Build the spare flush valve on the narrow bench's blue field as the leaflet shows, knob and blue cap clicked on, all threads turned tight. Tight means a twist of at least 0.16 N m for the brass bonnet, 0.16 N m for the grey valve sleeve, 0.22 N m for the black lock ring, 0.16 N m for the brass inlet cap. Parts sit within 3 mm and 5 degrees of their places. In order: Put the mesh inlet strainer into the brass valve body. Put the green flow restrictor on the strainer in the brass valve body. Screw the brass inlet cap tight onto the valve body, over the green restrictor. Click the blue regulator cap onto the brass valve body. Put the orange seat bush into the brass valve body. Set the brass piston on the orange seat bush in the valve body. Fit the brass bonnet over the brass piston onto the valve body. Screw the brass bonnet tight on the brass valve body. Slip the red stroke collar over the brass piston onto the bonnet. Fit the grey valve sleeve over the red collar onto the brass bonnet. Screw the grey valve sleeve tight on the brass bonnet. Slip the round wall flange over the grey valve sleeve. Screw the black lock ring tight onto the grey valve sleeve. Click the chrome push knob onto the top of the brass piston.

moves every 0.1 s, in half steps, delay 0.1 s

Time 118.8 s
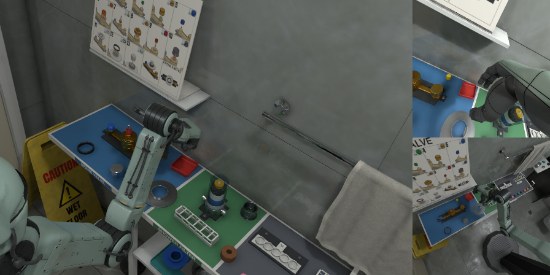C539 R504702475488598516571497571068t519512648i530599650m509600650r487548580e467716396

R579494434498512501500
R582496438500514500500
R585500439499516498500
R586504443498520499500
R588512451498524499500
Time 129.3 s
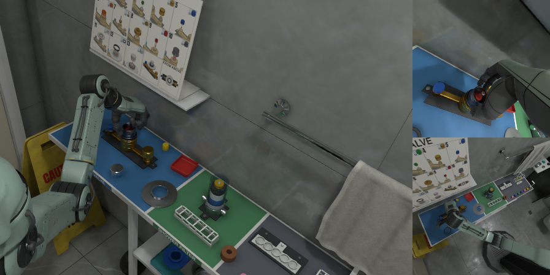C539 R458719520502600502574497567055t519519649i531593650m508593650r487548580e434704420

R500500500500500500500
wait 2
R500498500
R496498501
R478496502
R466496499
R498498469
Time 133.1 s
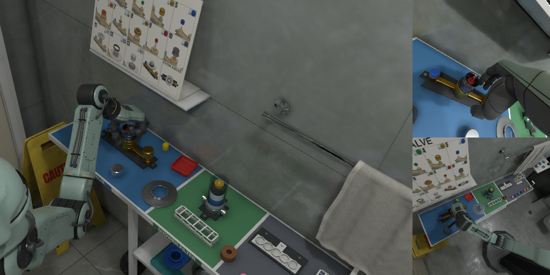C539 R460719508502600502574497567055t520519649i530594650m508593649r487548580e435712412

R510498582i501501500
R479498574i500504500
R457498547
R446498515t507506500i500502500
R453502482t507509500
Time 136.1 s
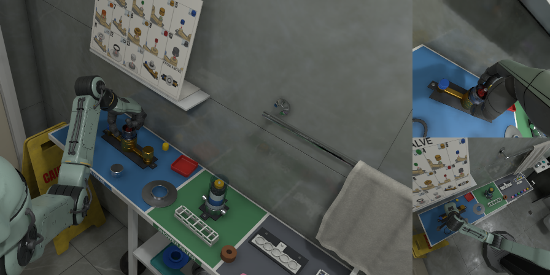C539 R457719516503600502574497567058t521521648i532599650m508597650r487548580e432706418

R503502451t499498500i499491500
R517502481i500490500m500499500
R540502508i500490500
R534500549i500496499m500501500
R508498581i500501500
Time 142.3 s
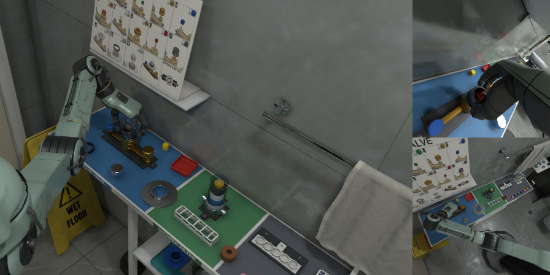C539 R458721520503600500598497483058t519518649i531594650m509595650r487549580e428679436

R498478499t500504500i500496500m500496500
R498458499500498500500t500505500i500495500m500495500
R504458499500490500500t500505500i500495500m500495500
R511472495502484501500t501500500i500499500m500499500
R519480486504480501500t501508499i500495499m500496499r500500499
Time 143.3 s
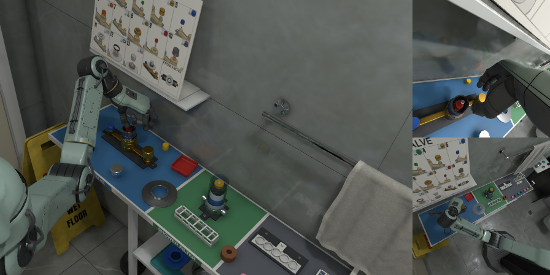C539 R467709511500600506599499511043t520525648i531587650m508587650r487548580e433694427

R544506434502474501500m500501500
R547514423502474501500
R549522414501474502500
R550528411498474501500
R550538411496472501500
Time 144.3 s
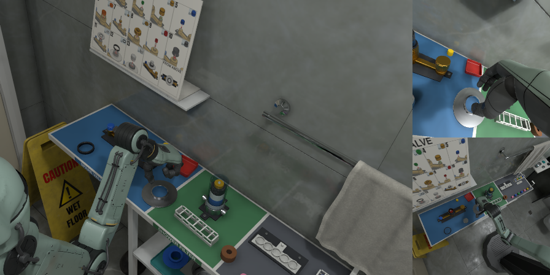C539 R491728469497600501577502564044t520525648i531588650m508588650r487548580e448728386

R503526495
R499510498498498501500
hold
R501498502500500500500
R501500502
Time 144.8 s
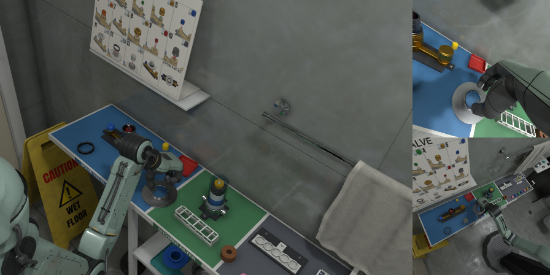C539 R492731468497600500574503567044t520525648i531588650m508588650r487548580e448729384

R501510502
R501524502
R501530502
R500528500
R498518501
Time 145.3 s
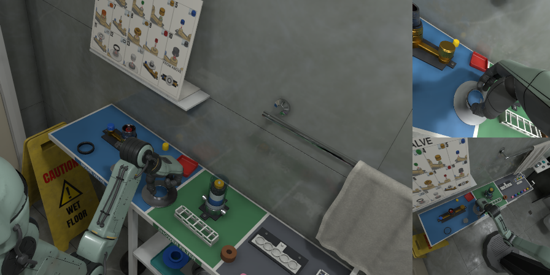C539 R492737468497600500574502567044t520525648i531588650m508588650r487548580e447730381

hold
hold
Rm500499500
R500508500t500503500i500496500m500496500
Rm500495500
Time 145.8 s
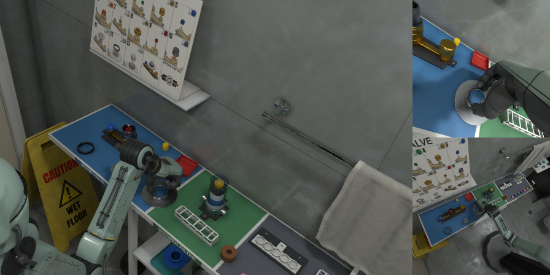C539 R492737468496600500574503567044t519525648i531588650m508588650r487548580e447730381

R500506500t500504500i500496500m500495500
Ri500496500m499500500
Ri500496500m500501500
Rt501504500i500501500
Ri500501500
Rt501505500
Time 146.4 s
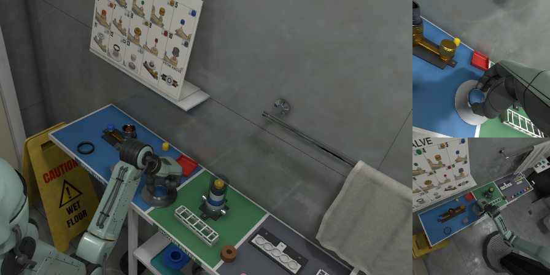C539 R492737468496600500574503567039t519526648i531584650m508586650r487548580e447730381

hold
Ri500497499m500497499r500500499
Rt501506499m500496499r500500497
Rt501507499i499497499r500500497
Rt501508499i499497500r500500497
Rt501509498m500497499r500501497
Rt501510498i500497500m500496499
R501504502t501511498r500501498
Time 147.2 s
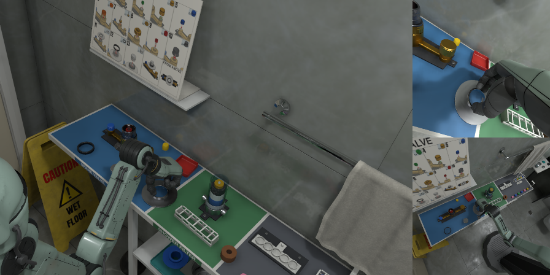C539 R491737468496600500574503567037t519527649i530581649m508584649r487549576e447730381

R500490506t501512498i500496499m499495499r500500498
R494470516t502513498r500500498
R481446534t502513497i499496499m500494498
R465430553500502500500t502514497i499495499m500493498r500501498
R454426565
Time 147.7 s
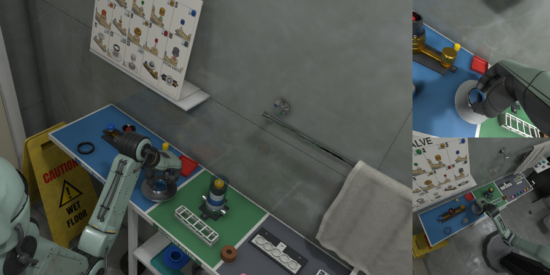C539 R490731472497600500574502567035t519528649i531581650m508585650r487549573e448727387

R448430566500502500500t502516496i499494498m500492497
R442434568
R438438569t502518496i499493498m500491497r500500499
R437446573
R437458580t502520495i499492498m499489497r500501498
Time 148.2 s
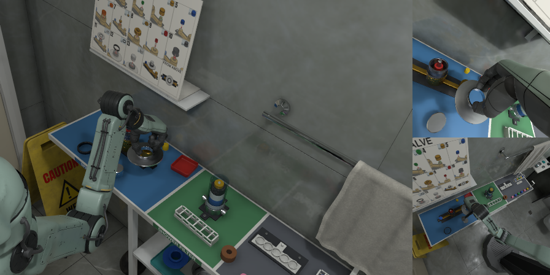C539 R475712491496600500575503566035t519529648i531581649m508585650r487550571e444714408

R442472589502498499500
R449484591t503522494i499491498m499488496r500501498
R463496583502498499500
R478508569t503523494i499490498
R492526538502498501500
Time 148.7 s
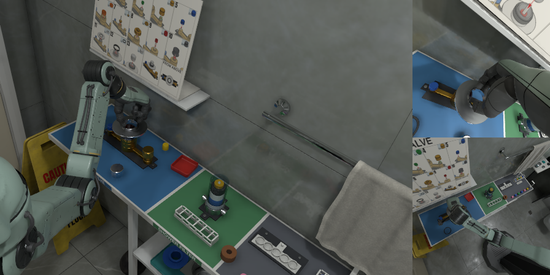C539 R459706517497600499574503567035t518529648i531581650m508585650r487552568e436697425

R499536511
R502526499
hold
hold
hold
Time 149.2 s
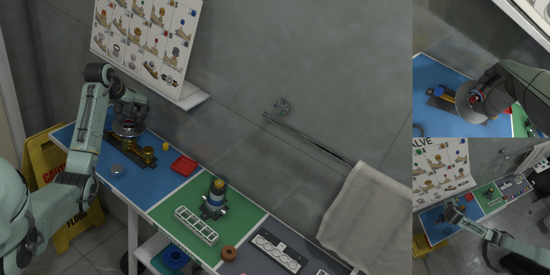C539 R458711520496600500574502567035t518529648i531581650m508585650r487552568e436699424

R501502498502500499500
R501502496504500499500
R499502496506500500500
R499502498506500500500
R501504498504500501500
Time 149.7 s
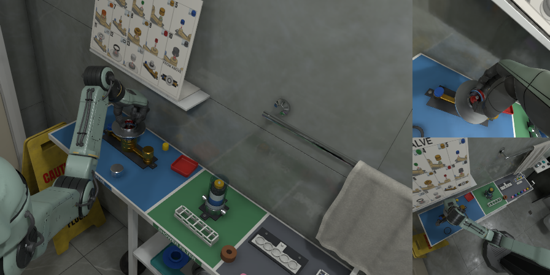C539 R459712520497600504574499567035t518529648i531581650m508585650r487552568e436702422

R501508498
R499514498502500499500
R499518498
R500512500
R500504500
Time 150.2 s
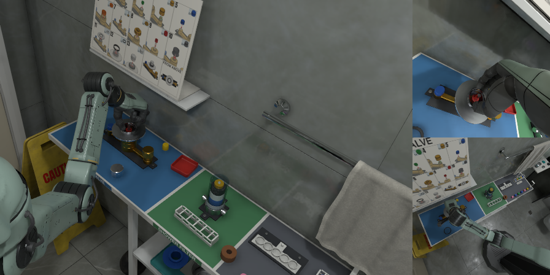C539 R458715519497600506574498567035t518529648i531581650m508585650r487552568e436704420

hold
hold
R500502500r500500499
R500504500t502514497i499497499m500494498r500499502
R500500500t501497500i499509500m500505499r500497507
R500496500t501485500i500517500m500513499r500498508
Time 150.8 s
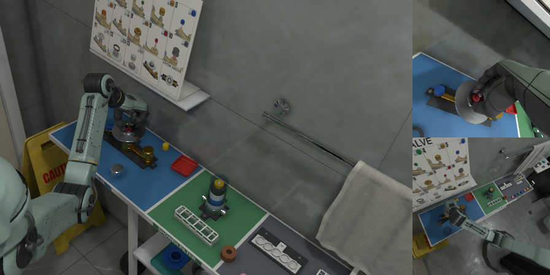C539 R458716520497600506574498567035t518529648i531581650m508585650r487551568e436704419

Rt501482500i500517500m501514500r500499507
Rm500509500r500499506
Rt500495500m500503500
Rr500500502
hold
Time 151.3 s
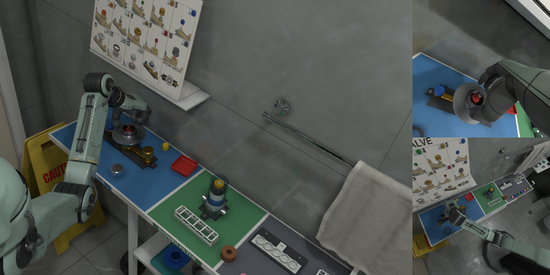C539 R458715520497600506574498567068t520512648i531599650m508600650r487548580e436704419

hold
R493482496500494500500t500499500i500501500m500501500
R479466491499486498500t500496500i500505500m500505500
R451470489499478498500t500494500i500506500m500506500
R425486486498470499500
R415508486497466497500
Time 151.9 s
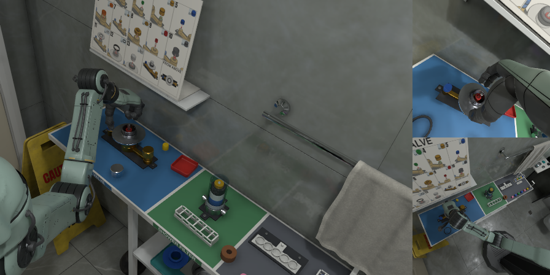C539 R451710518497600505564498576077t519508649i531604650m508605650r487548580e434704420

R414528489497464497500
R419546491497464497500
R425558492499466498500
R432566494499466498500
R442568493499468498500
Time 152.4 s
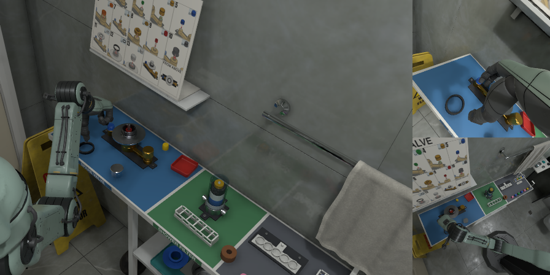C539 R426723515500600502532498595080t519507649i531605650m508606650r487548580e426713411

R461558494499474498500
R481546497500482500500
R492524500
hold
R500500500502500499500
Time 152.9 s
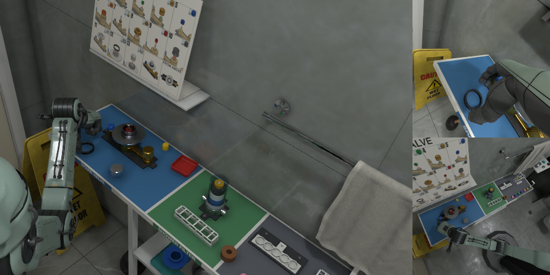C539 R420733514501600502518498598080t519507649i531605650m508606650r487548580e425717406

hold
R500500500500500500500
R500500500t500503500i500498500m500498500
R500512500t500507500i500494500m500495500
R501524502
R502528501t500505500i500495500m500495500
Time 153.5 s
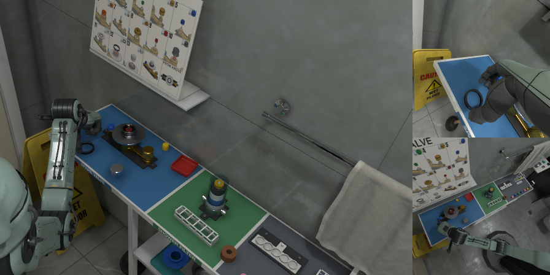C539 R420734514501600503518497598075t519509649i531603650m508603650r487548580e425717406

R502526499t500504500i500495500m500495500
R500516500t500504500i500495500m500495500
Rt500504500i500495500m500495500
Rt500504500i500495500m500495500
Rt500504500i500495500m500495500
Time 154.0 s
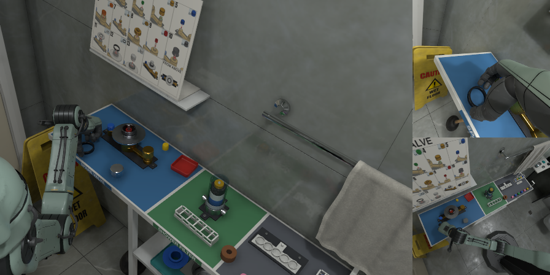C539 R421739514501600503518497598060t519515649i531594650m508595650r487548580e425718404

Rt500504500i500495500m500495500
Rt500505500i500495500m500495500
Rt501500500i500501500m500495500
Rt500504500i500499500m500499500
Rt501509499i499497499m500498499r500500497
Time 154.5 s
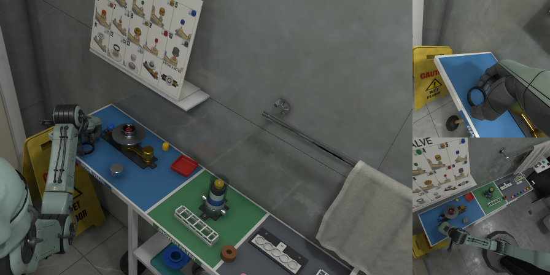C539 R421739514501600502518497598054t519516649i531590650m508589650r487548580e425718404

Rt501514498i499494499m500496498r500500496
R500498500t501514498i499494499
R504482501t501514498i500493499m500494498r500500496
R511462503m500493499
R528440503t500513499i499492499r500500497
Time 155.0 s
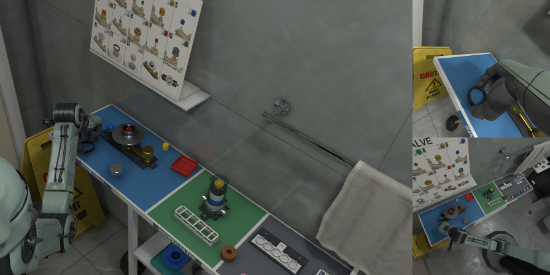C539 R422735514501600503518497598051t520519648i531590650m508589649r487549574e426717406

R545426504r500501497
R555422503499498498500
R561422502r500501497
R569430502
R578438505t501514498i500494499r500501497
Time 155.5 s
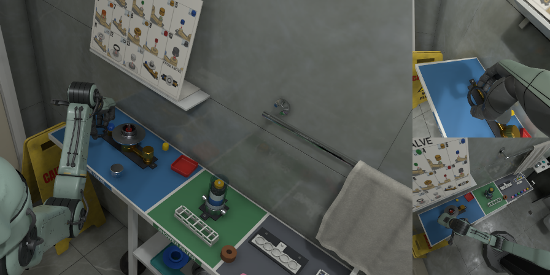C539 R437715515502600503517497599051t519518649i531589650m508589650r487550570e433710414

R584456512
R586474518
R572494519501502502500r500501499
R550508517501502502500
R525522510
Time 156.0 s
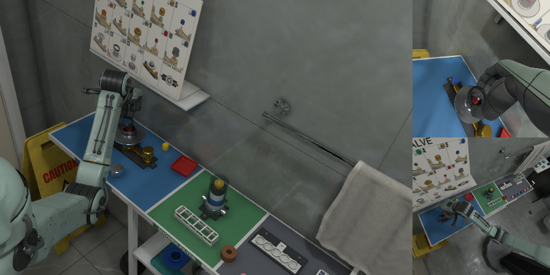C539 R456709519501600502518498598051t519518649i531589650m508589650r487551567e443704419

R505530505
R500524500
hold
hold
hold
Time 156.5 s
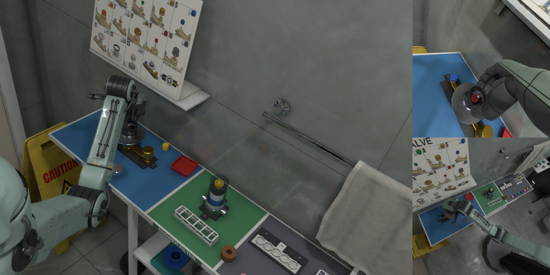C539 R458714520501600503518497598051t519518649i531589650m508589650r487551567e444705418

R498504501501500498500
R498508501501500496500
R498516501
R500522500499506498500
R500516500500534500500t502514498i499493499
R500506500502566499500
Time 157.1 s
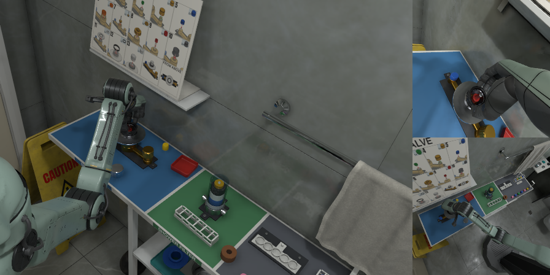C539 R458717520503600503520497598051t519518649i531589650m508588650r487551567e443707416

R500504500499580498500
R501502502499582498500
R502502501500576500500
R502502499500548500500
hold
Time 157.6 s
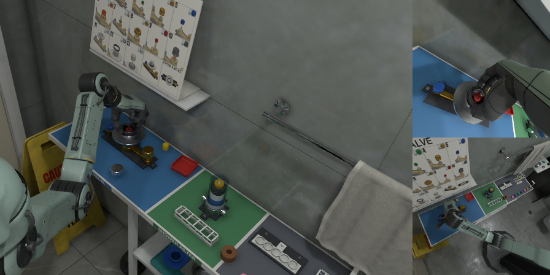C539 R458717520504600501578496563051t519518648i531588650m508588649r487551567e433702421

hold
hold
R501504502t501507500i499497500m500498500
Rt499500500i500499500m500499500
Rt500499500i500501500m500501500
R500502500498498501500
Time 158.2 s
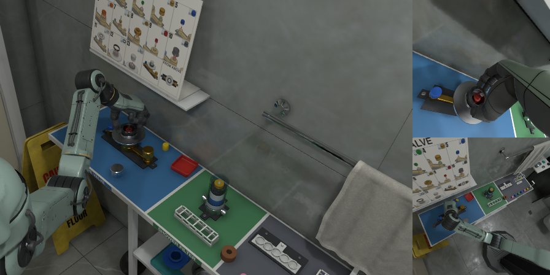C539 R458718520504600501582496557053t518516649i531589650m508588650r487551567e432701422

R500500500498486501500t501500500i500501500m500502500
R496500501500476500500t500499500i500501500
R478506502502482501500t500496500i500506500m500506500r500500501
R466512497504492505500t500494500i500510500m500510500r500498506
R496510464t500497500i500507500m501509500r500497508
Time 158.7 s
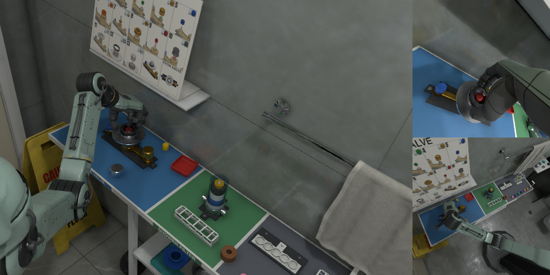C539 R455719520503600502574497567067t519512649i531596650m508600650r487551569e432704420

R531506431t501500500r500497508
R525506425t500502500i499497500m500498500r500499506
R504504441t500502500i498490500m500497500r500500504
R518502476i498488500m500497500
R543502513i499489500m500497500
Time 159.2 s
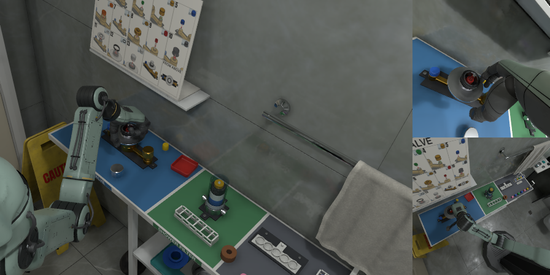C539 R460719506502600503574496567070t519513649i531602650m508601650r487548579e434713411

R538500554i500496500r500500501
R511498584i501502500
R474496580
R450498560i500503500
R442498522t507507501
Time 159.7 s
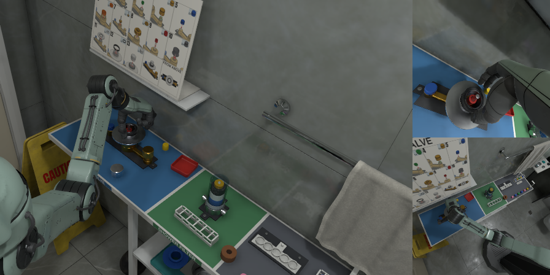C539 R462720521502600500574498568074t513505648i531598650m508599650r487548580e437703420

R450500483t507511501i500501500
R490502443t502505500
R534502420t500501500
R529502424t499499500m499494499
R502502441i499490501
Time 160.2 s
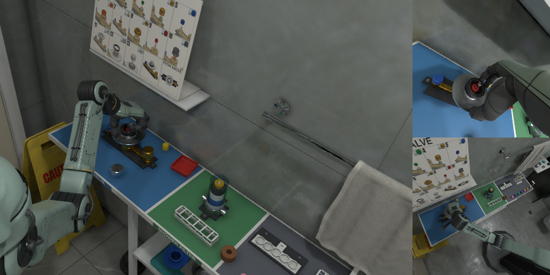C539 R459720511503600503574496567069t520515649i531606650m508600650r487548580e434709415

R513502473i500490500m500499500
R541502507i500490500m500501500
R539500551i500496500m500501500
R515498585498500501500i500501500
R479498583i500503500
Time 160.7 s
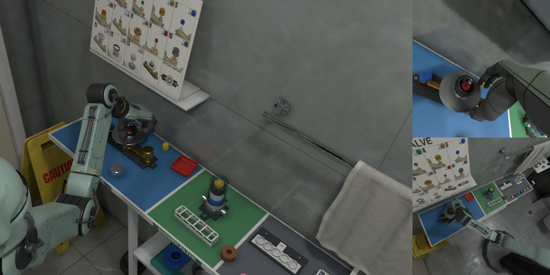C539 R466720513502600501574498567064t520514649i531595650m508599650r487548580e437710414

R451498561i500503500
R440498525
R447500488t506511500
R486502448t502505500
R532502421t500501500
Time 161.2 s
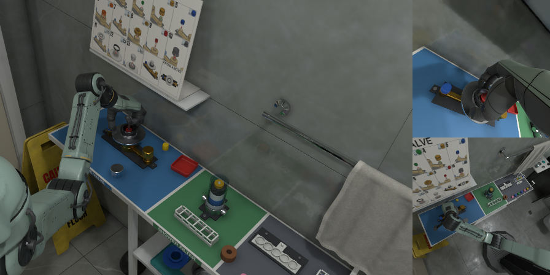C539 R454720520503600501574497568067t520514648i531599650m508602650r487548580e432703421

R530504421t499499500m500494500
R504502439i499491500m500497500
R513502472i500489500m500499500
R541502505i500490500
R540500547i500495500
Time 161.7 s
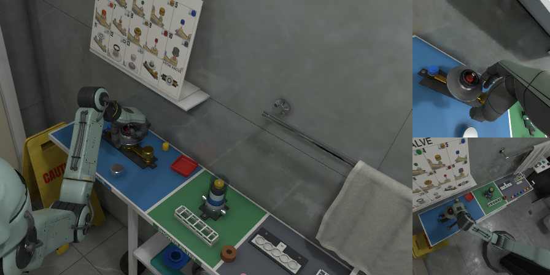C539 R463720507503600502574497567064t519514648i531596650m508598650r487548580e436712411

R516498581i500501500
R482498584i500503500
R454498567i500503500
R442498529t506505501
R445500490t507511501
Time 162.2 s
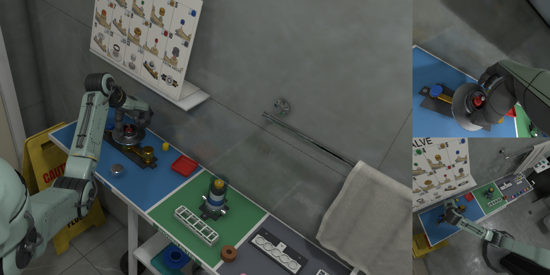C539 R459720523502600500574498568073t516506648i531598650m508598650r487548580e435701422

R482502451
R529502424t500501500
R532504421t499499500
R505502434i499492500
R509502466i500490500
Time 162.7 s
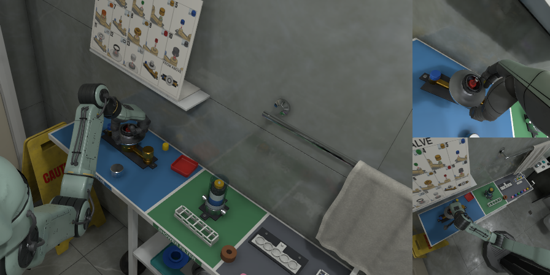C539 R460720508502600502574497567069t520514649i531606650m508599650r487548580e434711413

R537502500i500490500
R544500510
R526500505i500501500
Ri500503500
hold
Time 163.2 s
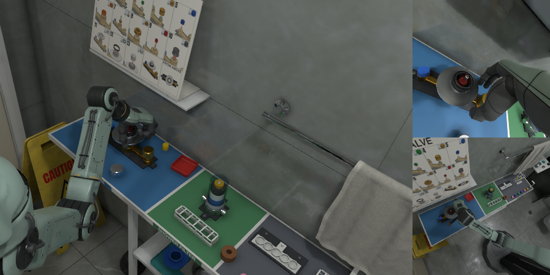C539 R466720507502600501574498567065t519514649i531597650m508599650r487548580e438712412

hold
hold
hold
R500500500
hold
